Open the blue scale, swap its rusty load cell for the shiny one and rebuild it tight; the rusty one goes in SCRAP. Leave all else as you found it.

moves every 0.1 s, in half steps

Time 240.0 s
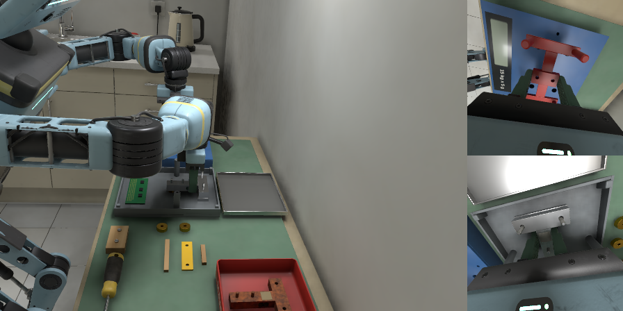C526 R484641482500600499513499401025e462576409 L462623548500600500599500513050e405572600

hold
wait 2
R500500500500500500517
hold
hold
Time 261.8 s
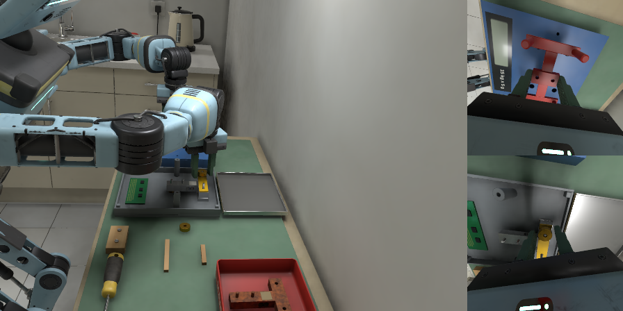C526 R489635491500600500589500546036e461580419 L462623548500600500599500513050e405572600

R500500500502380500500
R500500500500380500500
R500500500500380498500
R500500500500380498500
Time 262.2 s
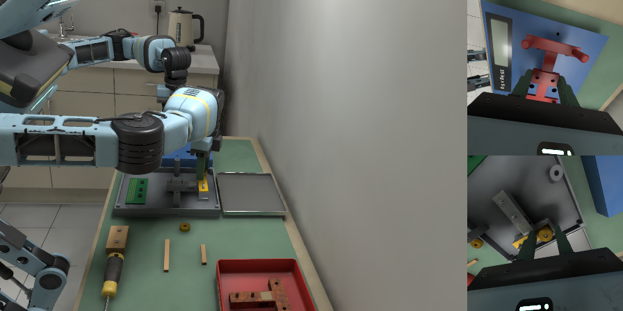C526 R489635491500600500508500600036e461579419 L462623548500600500599500513050e405572600

R500500500500380500500
R500500500500380500500
R500500500502388500464
R500500500502430500500
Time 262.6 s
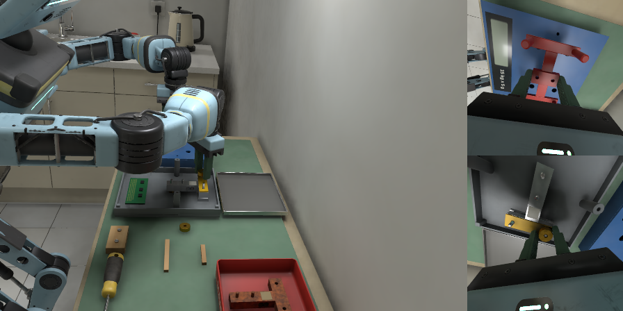C526 R489635491499600501433499574025e461579419 L462623548500600500599500513050e405572600

R500500500500474500500
hold
hold
hold
R502498498500550500500
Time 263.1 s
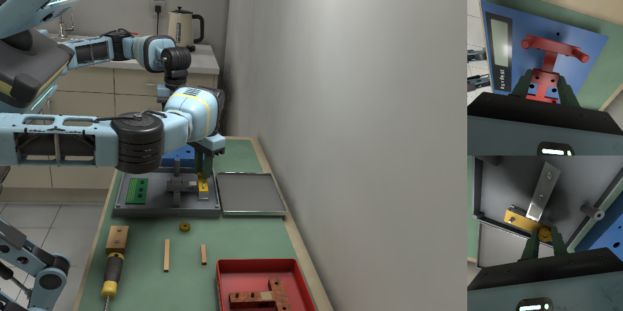C526 R489635491499600500429499570024e461579419 L462623548500600500599500513050e405572600

R502498498498600500500
R502498498498620500500e500492500
R502498498498622500500
R502498498498622502500
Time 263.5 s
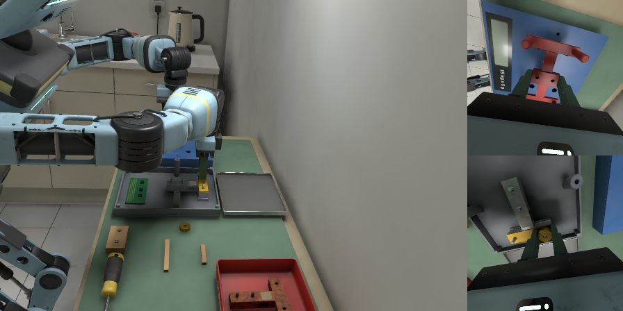C526 R489635491500600500500500600024e461579419 L462623548500600500599500513050e405572600

R502498498498622502500
R502498498498622500500
R502498498498622500500
R502498498498622502500
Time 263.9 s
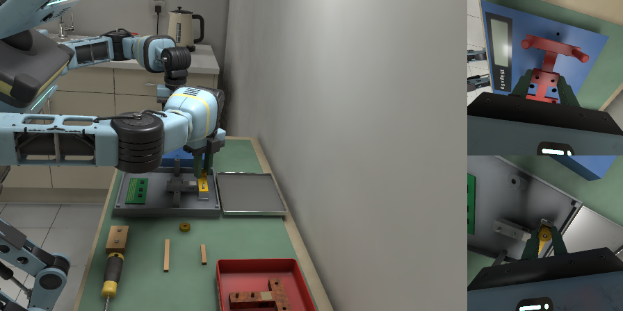C526 R489635491500600501578500563024e461579419 L462623548500600500599500513050e405572600

R502498498498622502500
R502498498498620502500
R502498498498622502500
R502498498498622502500
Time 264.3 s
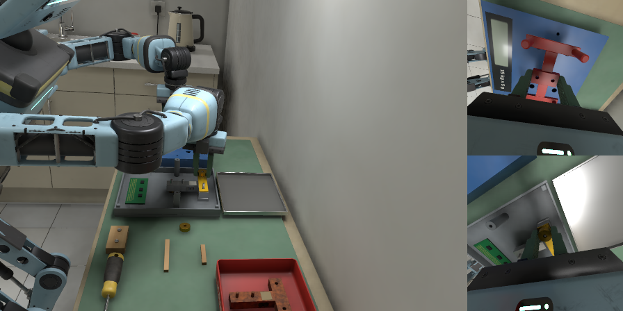C526 R489635491500600500598500479024e461579419 L462623548500600500599500513050e405572600

R502498498498622502500
R502500498500622502500
R502500498500622502500
R502500498500622502500
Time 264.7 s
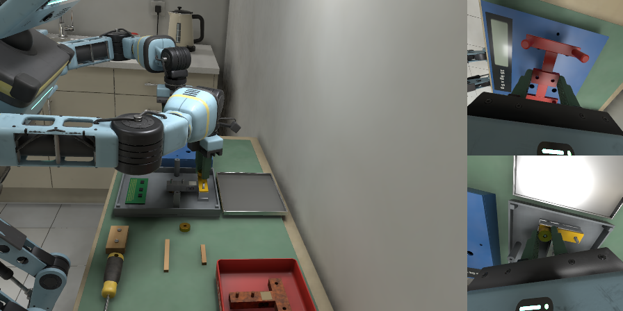C526 R489635491500600500545500411024e461580419 L462623548500600500599500513050e405572600

R502500498500622502500
R502500498498622502500
R502500498498622502500
R502500498498622500500
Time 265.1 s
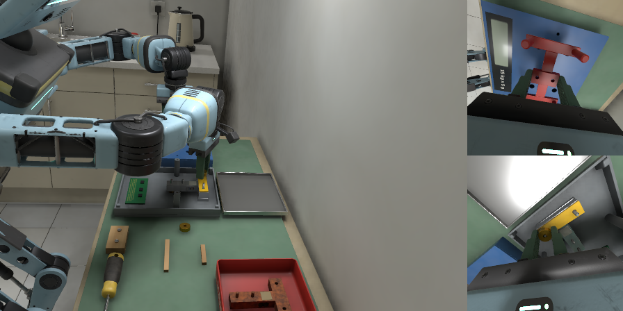C526 R489635491499600500459500409024e461581419 L462623548500600500599500513050e405572600

R502500498498622500500
R502500498498622502500
R502500498498614502500
R502500498498572502500
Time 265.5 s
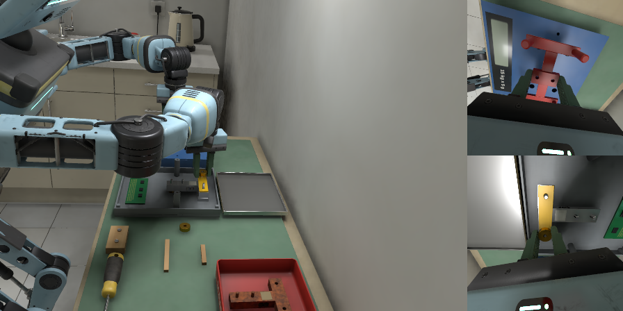C526 R489635491500600500404500473024e461581419 L462623548500600500599500513050e405572600

R502500498500528502512
hold
hold
R498498502
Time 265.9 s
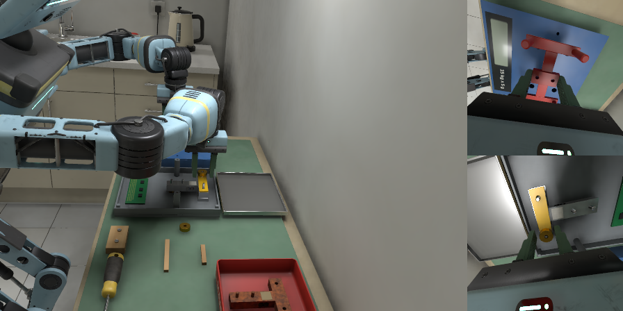C526 R490635491499600501401499485036e461582419 L462623547500600500599500513050e405572600

R498498502500492500500
R500500500500450498500
R500500500500406498500
R500500500500384500500
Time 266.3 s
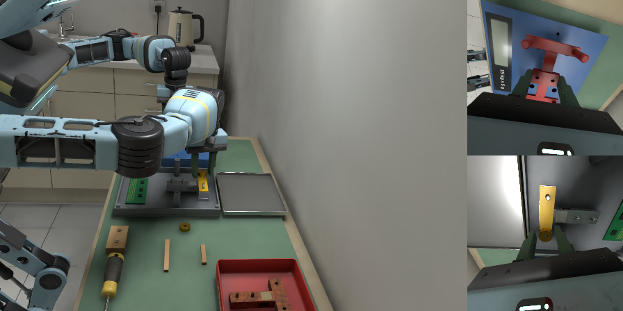C526 R490635491500600500413500451036e461581419 L462623548500600500599500513050e405572600

R500500500500380500500
R500500500502380498500
R498500500502380498500
R498500500500382500500
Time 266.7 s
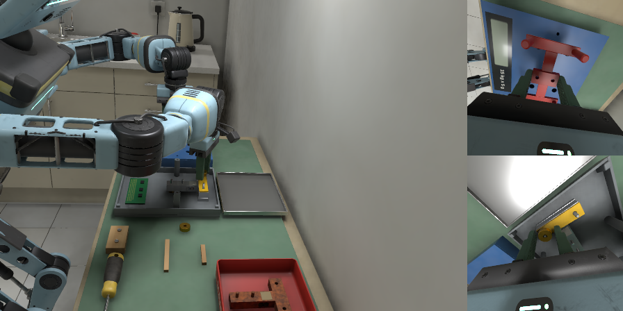C526 R490635491500600500483500401036e461581419 L462623548500600500599500513050e405572600

R500500500500380500500
R500500500502380498500
R500500500502380498500
R500500500500380498500
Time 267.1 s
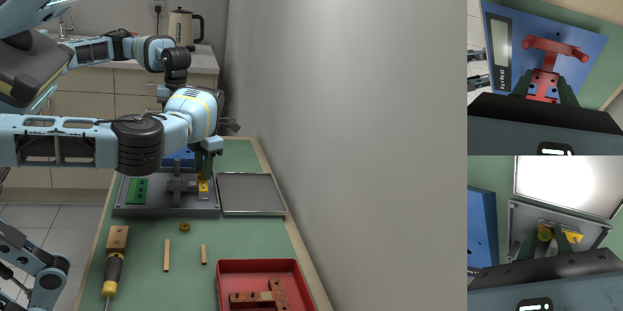C526 R489635491500600500566500425036e461580419 L462623548500600500599500513050e405572600

R500500500500380500500
R500500500500380500500
R500500500502380500500
R500500500502380500500
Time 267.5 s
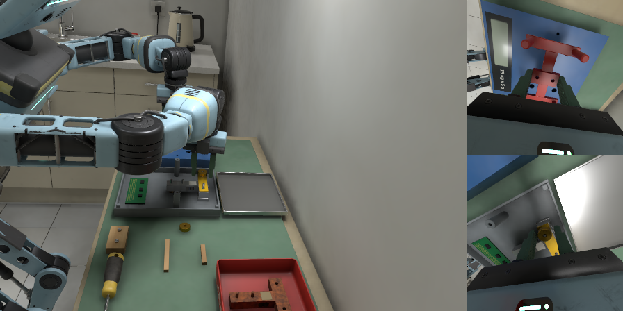C526 R489635491499600500600501504036e461580419 L462623548500600500599500513050e405572600

R502500500502382498500
R500500500502380498500
R500500500500380498500
R500500500500380500500
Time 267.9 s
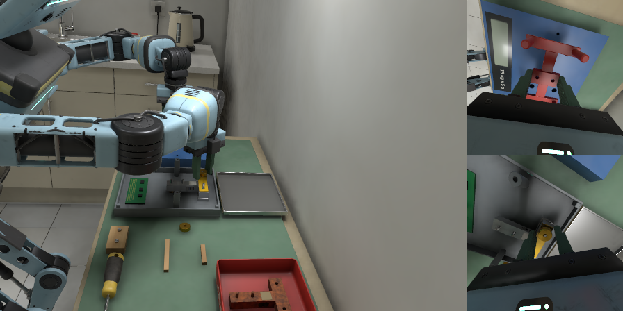C526 R490635491500600500560500580036e461580419 L462623548500600500599500513050e405572600

R500498500500380500500
R500500500500380498500
R500500500502380498500
R500500500500380500500
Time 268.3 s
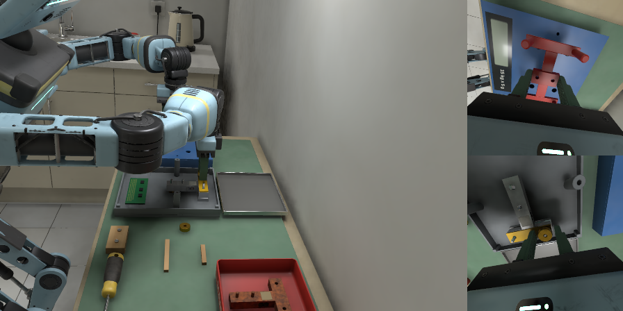C526 R490635491500600500475500597036e461579419 L462623548500600500599500513050e405572600

R500500500500390500464
R500500500500430500500
R500500498500474500500
R500500498
